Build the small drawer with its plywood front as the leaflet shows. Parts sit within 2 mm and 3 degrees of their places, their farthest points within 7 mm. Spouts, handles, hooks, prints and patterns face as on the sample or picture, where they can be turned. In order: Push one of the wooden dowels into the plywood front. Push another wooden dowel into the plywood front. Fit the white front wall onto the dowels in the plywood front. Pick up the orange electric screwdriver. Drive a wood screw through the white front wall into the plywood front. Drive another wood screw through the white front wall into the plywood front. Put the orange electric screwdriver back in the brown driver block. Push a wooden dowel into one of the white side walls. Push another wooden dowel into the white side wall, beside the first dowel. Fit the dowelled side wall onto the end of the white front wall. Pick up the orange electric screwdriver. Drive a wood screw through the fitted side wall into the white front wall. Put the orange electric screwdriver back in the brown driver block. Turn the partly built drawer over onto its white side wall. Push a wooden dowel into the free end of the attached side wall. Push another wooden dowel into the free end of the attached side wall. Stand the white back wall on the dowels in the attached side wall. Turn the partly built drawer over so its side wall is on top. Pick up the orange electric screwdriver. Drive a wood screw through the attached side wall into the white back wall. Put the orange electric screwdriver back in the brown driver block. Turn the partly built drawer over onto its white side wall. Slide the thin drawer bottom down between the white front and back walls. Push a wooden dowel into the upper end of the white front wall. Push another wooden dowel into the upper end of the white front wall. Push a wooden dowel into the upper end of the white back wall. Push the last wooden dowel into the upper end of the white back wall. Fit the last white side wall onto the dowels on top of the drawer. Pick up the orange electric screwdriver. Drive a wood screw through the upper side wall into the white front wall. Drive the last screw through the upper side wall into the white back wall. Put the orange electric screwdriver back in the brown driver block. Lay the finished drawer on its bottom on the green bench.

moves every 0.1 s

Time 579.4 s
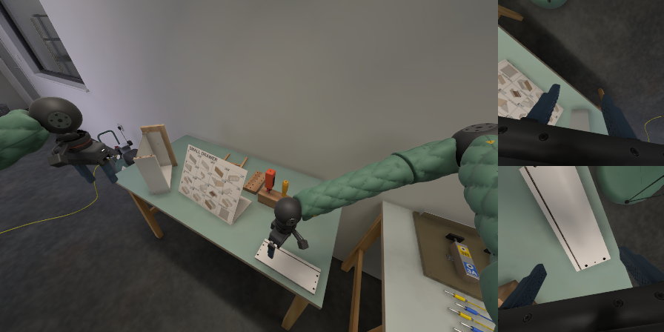C539 R533673335499600502434501425110e645560337 L384600352500600500400500500062e309576256

R530541483499488500500e520534480
R526538485499490499500e519535481
R521533487500492499500e510523489
R512527492500495500500
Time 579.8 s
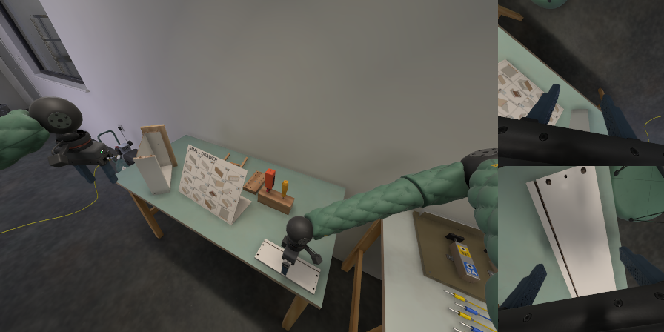C539 R542688330500600500445500416110e653572329 L384599352500600500400500500062e309576256

R504519497
R501511500
hold
R501499499
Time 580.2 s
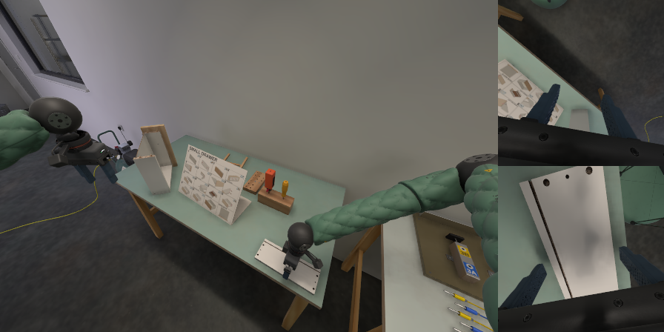C539 R544695329500600500447500415110e653575329 L384600352500600500400500500062e309576256

hold
hold
hold
hold
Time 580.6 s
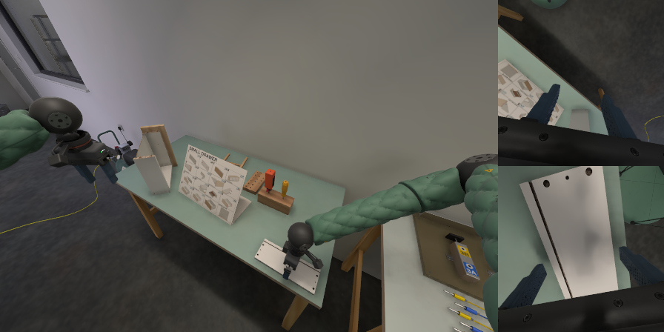C539 R544695329500600500447500415110e652575329 L384599352500600500400500500062e309576256

hold
hold
R500499500
hold
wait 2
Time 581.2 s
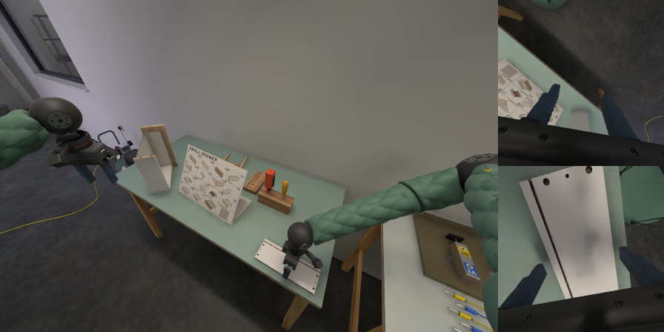C539 R544695329500600500447500415110e652575329 L384599352500600500400500500062e309576256

R501501499
R501503499
R501505499
R501505499
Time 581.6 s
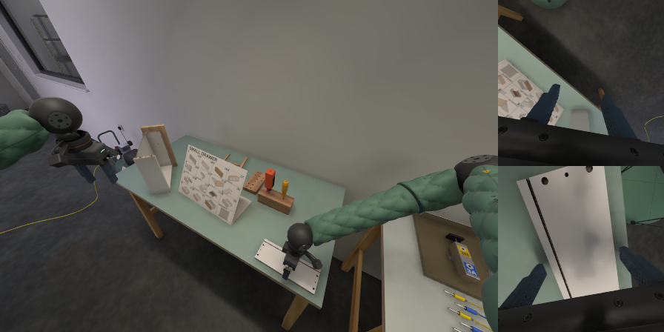C539 R544697329500600500447500415110e652576329 L384599352500600500400500500062e309576256

R501505499
R501505499
R501505498
R500505498
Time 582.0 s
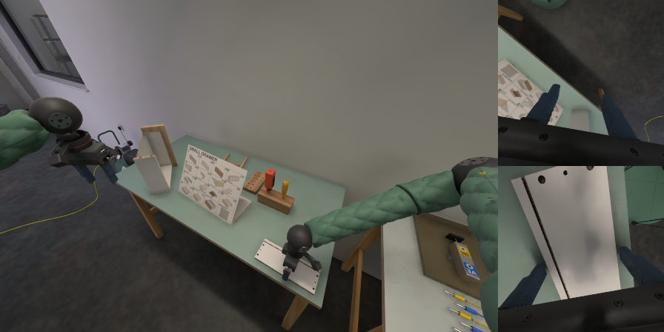C539 R544699329500600500447500415110e652578329 L384599352500600500400500500062e309576256

R500505499
R501505499
R501504499
R501502499
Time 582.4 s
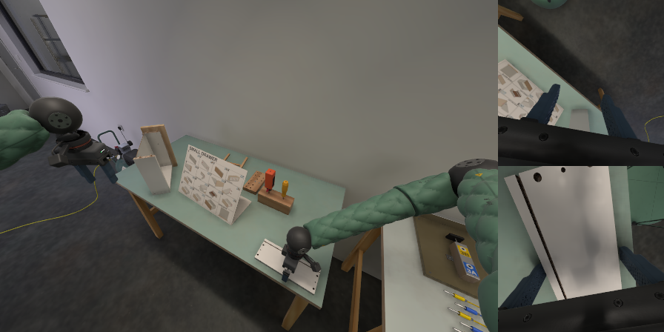C539 R544702329500600500447500415110e651579330 L384599352500600500400500500062e309576256

hold
R501499499500499500460
R501499499500499500460
R501499499500500500460
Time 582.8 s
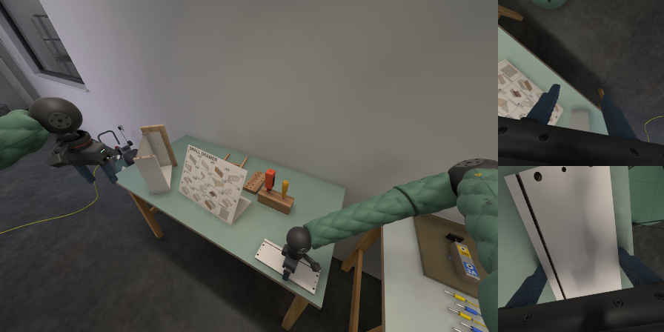C539 R544702329500600500448500415100e651579330 L384599352500600500400500500062e309576256

R501499500501501500460
R501499500501500500490
R501499499500500500490
R501499499500500500490
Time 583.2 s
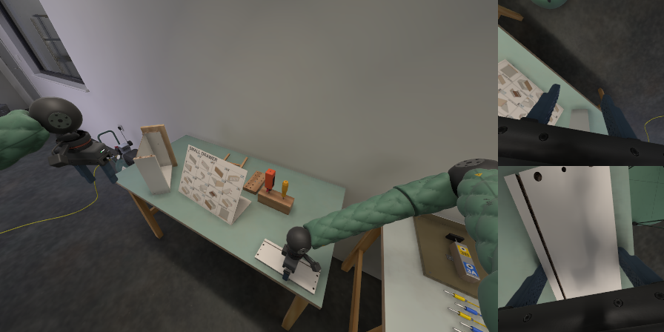C539 R544702329500600500448500415100e651579330 L384599352500600500400500500062e309576256

hold
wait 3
R501491499 L505498501500503499540
R500482499 L509499504500506497540
R500475500 L515499509501510494540
